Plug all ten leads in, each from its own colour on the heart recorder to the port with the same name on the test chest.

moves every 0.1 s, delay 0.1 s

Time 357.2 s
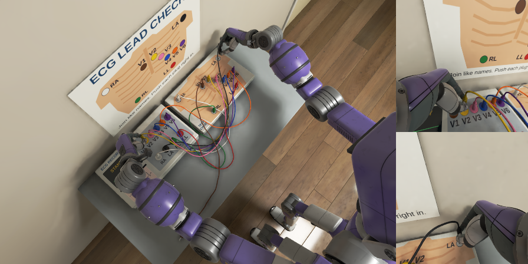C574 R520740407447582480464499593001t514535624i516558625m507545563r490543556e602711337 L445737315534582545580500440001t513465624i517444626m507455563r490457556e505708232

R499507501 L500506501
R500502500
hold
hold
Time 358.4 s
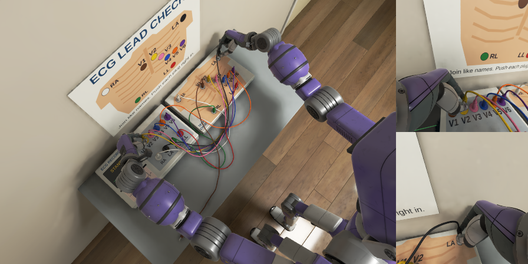C574 R519743408446582479464500593001t514535624i516558625m507545563r490543556e601711336 L445739316535582546580500440001t513465624i517444626m507455563r490457556e506708233

R499504501497501499500 L499505501
R498506501496500499500 L499506501500500499500
R498505500497500499500 L499505501500500499500t503489497
L499503500500500499500
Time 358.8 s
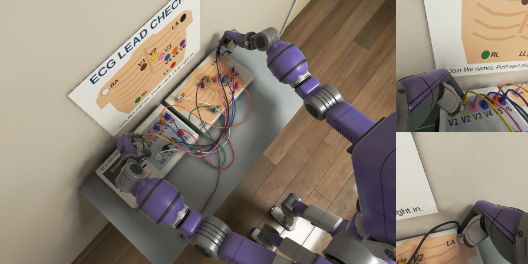C574 R519745408447581476464504593001t514535624i516558625m507545563r490543556e599709337 L445741316536581546580499440001t513465624i517444626m507455563r490457556e505707234

hold
hold
R500501501499500500500 L500501500
R500502501499500501500
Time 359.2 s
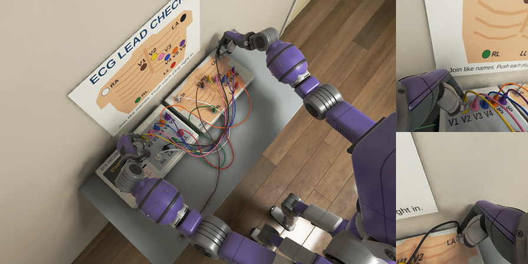C574 R519745408447581476465505593001t514535624i516558625m507545563r490543556e599708337 L445741316536581546580498439001t514465625i517444626m507455563r490457556e505706234

R500503501 L500503501
R501505500 L501504500
R501505500 L501505500
R501506500 L500507499
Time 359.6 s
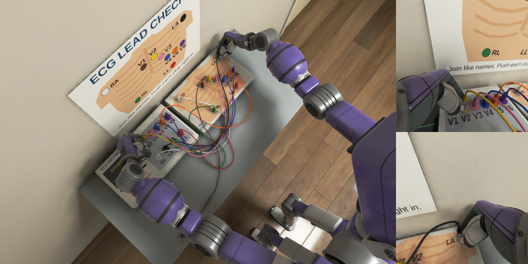C574 R519747408447581475465505593001t514535624i516558625m507545563r490543556e599708337 L445743316536581546580498439001t514465625i517444626m507455563r490457556e505706235

R500506500 L500506500
R500506499t500509497i501492497 L500506500t501487496i501512496
R500505499t500511497i502490497 Lt501485495i501514495
Rt500513496i502488496 Lt501484494i502516494
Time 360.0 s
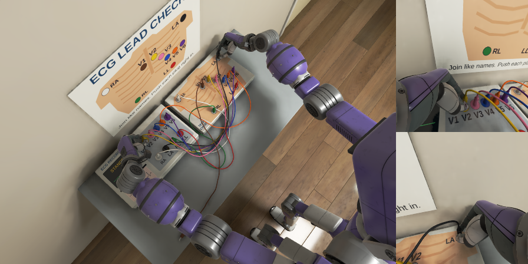C574 R519748408446581475465505593001t514535624i516557625m507545563r490543556e599708337 L445744316536581546580499440001t515465625i516444626m507455563r490457556e506706235

Rt500514495i502486495 Lt501482494i503518493
Rt500516495i502484494 Lt502480493i504519492
Rt502521492i504480491 L501505500t502476491i504524490
Rt503526489i505474488 Lt503471487i504529485
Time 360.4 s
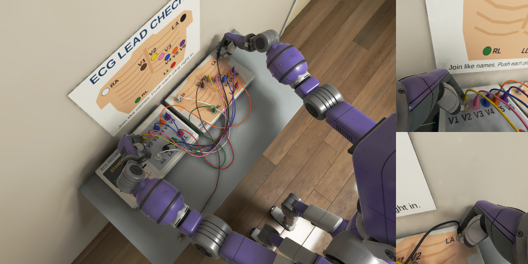C574 R519748408446581475465505593000t514536624i516557625m507545563r490543556e599708337 L445744316536581546580499440000t515464624i521444626m507455563r490457556e506707235

R500505500t503527488i505474487 Lt504471487i500530484
Rt503528488i504473487 L500503501
R500505499 L500504500t507471487
R499504499 L500505500
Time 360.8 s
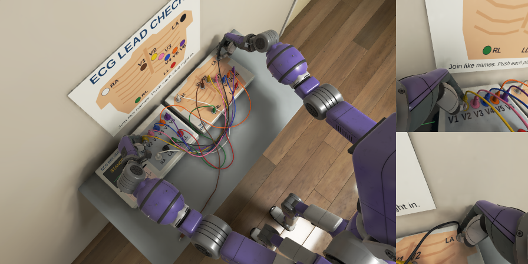C574 R519748408446581475465505593000t513537624i517556625m507545563r490543556e599708337 L445744316536581546580499440000t512464624i517444626m507455563r490457556e506707235

R500505500 L500506500
R500507500 L500508500
R500509500t506527487i504474486 L501510500
R500512499 L501513500
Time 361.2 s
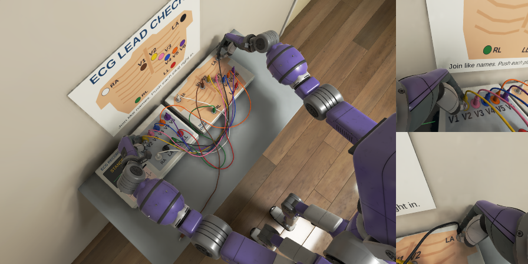C574 R519748408446580475465505593000t512537624i518556625m507545563r490543556e599708337 L445745316536581546580499440000t514464624i517444626m507455563r490457556e506707235

R500514499 L501515500
R500515499 L501515500
R500514499 L502515500
R500513498
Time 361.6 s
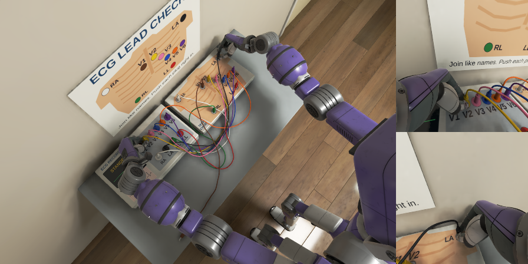C574 R520750408446580476465504593000t515537623i516556625m507545563r490543556e599708337 L445747316536581547580500440000t516464624i517445626m507455563r490457556e506707235

R500510498499500499500
Lt502471487
hold
R500509499t502520492i504480491 L502510501t501478491i504523489
R500504500t500507498i501493498 L501505501t500492498i501508498
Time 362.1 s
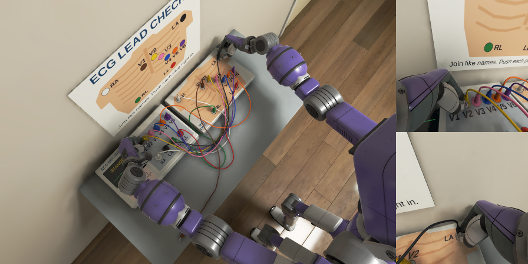C574 R520750408445580476465504594000t515537623i516556625m507545563r490543556e599709337 L445747316536581547580500440000t517464624i516445626m507455563r490457556e506707235

R500500500t500499500i500501500 L500499500t500501500i500499500
R500499500t500499500i500501500 L500498500t500501500i500499500
R502499501t500499500i500501500 L500499499t500502499i500499499
R505496502i500501500 L498496496i500498499
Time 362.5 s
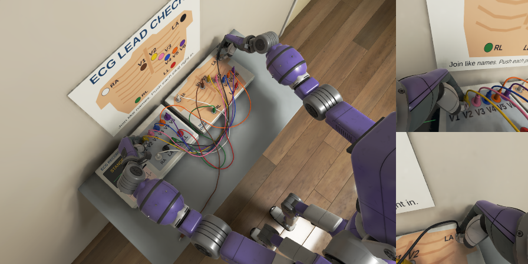C574 R520750408446581475465505593002t515535624i516559625m507545563r490543556e599709337 L445746316536581546580498440003t516466625i516442626m507455563r490457556e506707235

R508493503 L495493493t500504500i499495500m500500502r500501502
R511490505t500499500m500499503r500499503 L493489490500500501500t500502501i499495500r500501505
R514486506t500498500i499502500m500498504r500499505 L493486486499500502500t499501501i499497500m500501507r500501505
R514485504501499499500m499499508r500499505 L500486480495500504500m500503506r500501506
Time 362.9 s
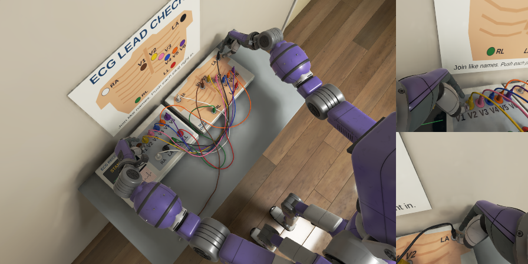C574 R524746410446581475465505593002t515534624i516560625m507544564r490543558e601710338 L442742312535582545580499440007t516469624i516438626m507455565r490458559e505707233

R513486502501498498500t500498501r500499505 L507486475491500507500i500501500m499501507r500501505
R512487500501498498500i500501500m500500504r500499504 L515488471488500510500m499500505r500501504
R511487499502498498500m500500502r500498504 L520489469486500512500e501518464
R511488498502498498500m500500502 L523490468486500512500
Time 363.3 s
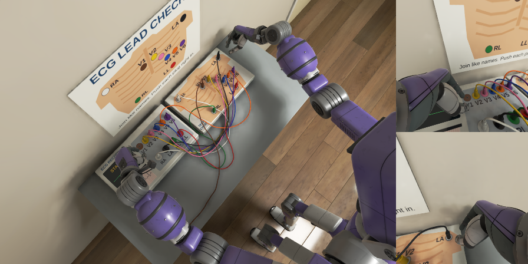C574 R529740410449582476463504593005t515532624i515562625m506543571r490541564e606711339 L446737300524591533580501440006t515469625i516438626m506457573r490460565e505714222

R511488498501497498500m500500502 L522489468486500511500m500500501r500500501
R510487498501497498500m500500502 L521489469485500511500
R510487499502498497500m500500502 L520490469485500511500
R511489499502498497500 L521493468485501512500
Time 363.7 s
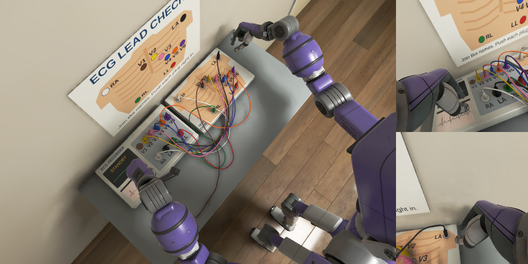C574 R534735410453585476460503591005t515532624i516562625m506543573r490540566e609712340 L455732285506599513580503441006t515469625i516438626m506457574r490460566e505718208

R511490498502497498500 L521497467485501512500
R511492498502497498500 L521503467485500512500
R511494498502498497500 L521508468485499512500
R510496498501498497500 L522511468484499512500
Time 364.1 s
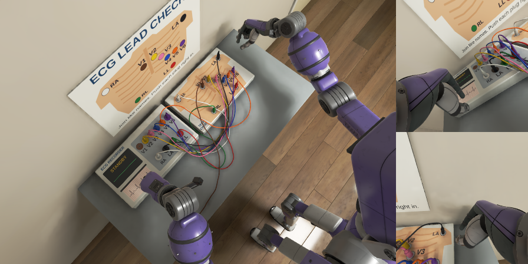C574 R539730409457587478456501590005t515532624i516562625m506543574r490540566e613712341 L463731270487599491580505440006t515469625i516438626m506457574r490460566e506719196

R510497499501497498500 L521513468484500511500
R511497499502497498500 L521514467485500511500
R511496498502498497500 L521514467485500512500
R511496498502498497500 L520514468485500512500
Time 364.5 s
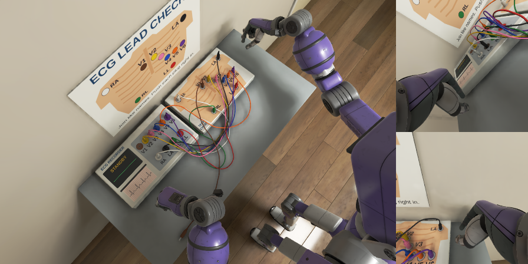C574 R544729408461589478453501588005t515532624i516562625m506543574r490540566e616713342 L472737255469590470579506439006t515469625i516438626m506457574r490460566e509719185

R511496499502497498500 L520514467484499512500
R510496499502497498500 L520515468485499512500
R510496498502498497500 L519516470485499512500
R510496498501498498500 L515517477486499511500
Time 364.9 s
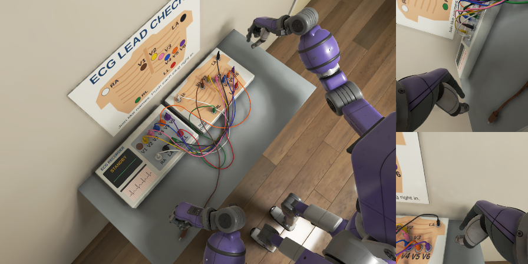C574 R549727408465591480450500587005t515532624i516562625m506543574r490540566e620713342 L480742240454574451578508438006t515469625i516438626m506457574r490460566e512719176

R509496499501498498500 L510518485488500510500e505504499
R506497500e507497503 L506516493491500507500e503505503
R503497500501499499500 L502510499494500504500
R502498500 L500505501497500502500
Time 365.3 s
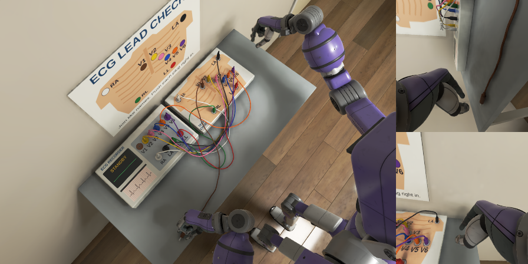C574 R552726407468593481448500586005t515532624i516562625m506543574r490540566e623713343 L484748234445559441577508437006t515469625i516438626m506457574r490460566e515721174

hold
hold
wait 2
L500504500500499500500
L500509499500498500500
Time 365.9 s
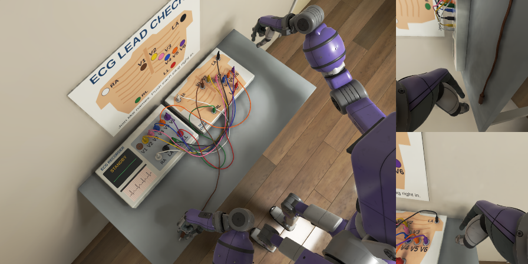C574 R553725407468593481448499585005t515532624i516562625m506543574r490540566e623713343 L484749235445557440577508437006t515469625i516438626m506457574r490460566e515722175

L500513499500497500500
L500516500500497500500
L500516500500497500500
L500515500
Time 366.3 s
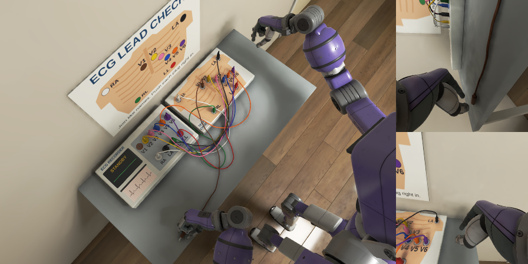C574 R553725407468593481448499585005t515532624i516562625m506543574r490540566e623713343 L484755234447557437580508440006t515469625i516438626m506457574r490460566e517724176

L500513500
L500510500
L500507500
L500505500
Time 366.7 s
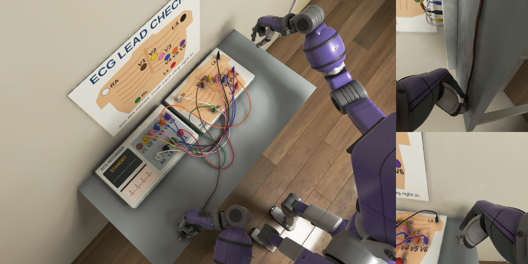C574 R553725407468593481448499585005t515532624i516562625m506543574r490540566e623713343 L484760234448557436580508441006t515468625i516438626m506457574r490460566e519726176

hold
Lt502500500
Lt503500500
hold
Lt503497500i500504500
Lt502495500i500506500
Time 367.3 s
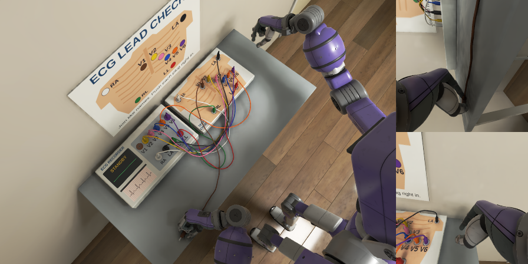C574 R553725407468593481448499585005t515532624i516562625m506543574r490540566e623713343 L484761234448557436580508441005t513468624i516438626m506457574r490460566e519726176

Lt502494500i500506500
Lt503494500i501505500
Lt503496499i501506498r500500499
Lt503491497i502510496m500500498r500500497
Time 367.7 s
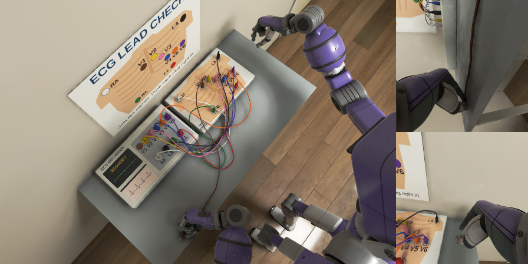C574 R553725407468593481448499585005t515532624i516562625m506543574r490540566e623713343 L484761234448557437580508441001t513466625i516442627m506457574r490460566e519726176

Lt503488495i502513494m500500497
Lm500500497r500500497
Lt503487496i502513496m500500497r500500497
Lm500500497
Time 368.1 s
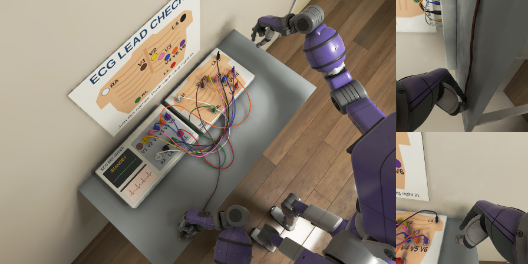C574 R553725407468593481448499585005t515532624i516562625m506543574r490540566e623713343 L484761234448557437580508441000t513465624i516443625m506456571r490460563e519726176

Lm500500497r500500497
Lt503485496i502514495m500500497r500500497
Lt503483494i503517493m500500497
L500499500t503482494m500500497r500499497
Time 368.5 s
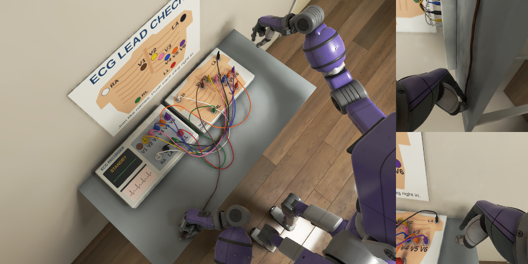C574 R553725407468593481448499585005t515532624i516562625m506543574r490540566e623713343 L484761234448557437580508441000t513465624i516444626m506456568r490460559e519726176

L500498500m500500497
L499496500t503485495i502514494m500500497
L499492499t503490497i502509497m500499498r500499499
L500489499t502491498i501508498r500498499
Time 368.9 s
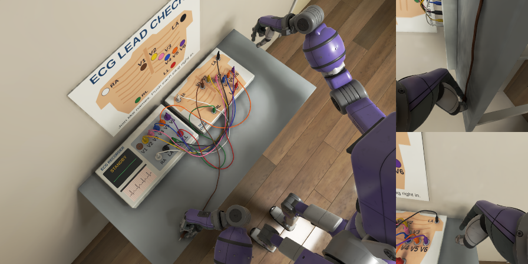C574 R553725407468593481448499585005t515532624i516562625m506543574r490540566e623713343 L484760234448557437580508441000t513465624i516444626m506456564r490459557e519726176

L500493500r500499500
Li501509497
hold
hold
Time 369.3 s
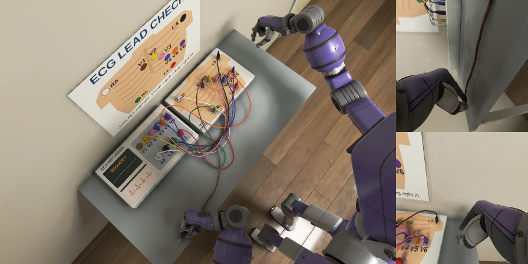C574 R553725407468593481448499585005t515532624i516562625m506543574r490540566e623713343 L484757234448557437580508441001t514465625i516443626m506455563r490457556e518725176

hold
L500495501502500499500
L498489503504500497500
L494481509507500494500e491492503
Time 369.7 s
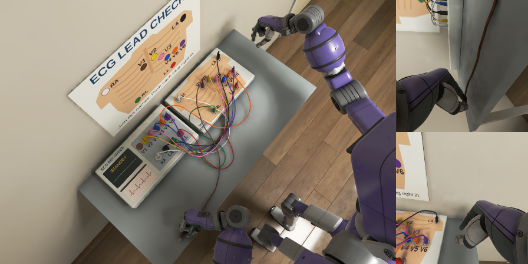C574 R553725407468593481448499585005t515532624i516562625m506543574r490540566e623713343 L484756234449559438580508441001t514466625i516443626m506455563r490457556e518725176

L489474517510500492500e488491507
L485469524513500490500e488492512
L482467528515500489500
L480465530516500488500
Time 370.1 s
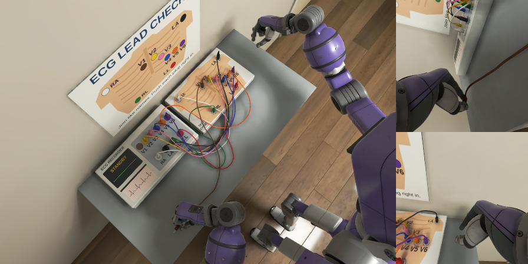C574 R553725407468593481448499585005t515532624i516562625m506543574r490540566e623712343 L479745243458575449582507443001t514466625i516443626m506455563r490457556e514722179

L480465530516500488500
L480465530516501488500
L481468530516501489500
L481473530516500489500
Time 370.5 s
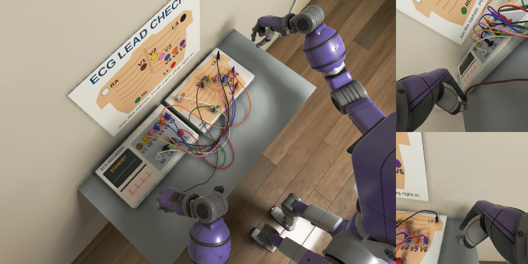C574 R553725407468593481448499585005t515532624i516562625m506543574r490540566e623712343 L470730257473591469582505444001t514466625i516443626m506455563r490457556e508720189

L480480530516500489500
L479489531516500489500t501489497i502510497
L479497531515500489500t501487496i502512496
L479502531515500489500t501485495i502514495
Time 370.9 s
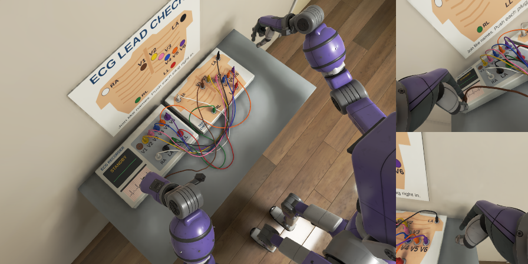C574 R553725407468593481448499585005t515532624i516562625m506543574r490540566e623712343 L462723272490599492583504445001t513465625i516443626m506455563r490457556e505718201

L478504532516500489500t502484495i503516494
L478504532516500490500t502483494i503517493
L478504532516500490500t503481493i503519492m500500499
L479505532516500489500r500499499
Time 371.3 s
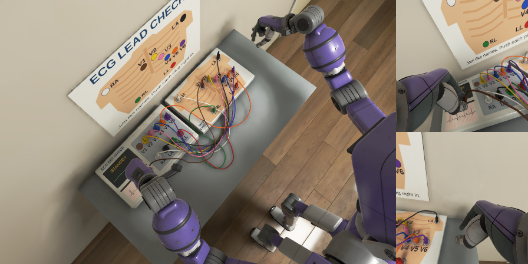C574 R553725407468593481448499585005t515532624i516562625m506543574r490540566e623712343 L453724287508598516584502445000t512465625i516444626m506455563r490457556e505717212

L479505532515500489500
L479504531515500490500
L481504528514500491500
L485505521511499493500
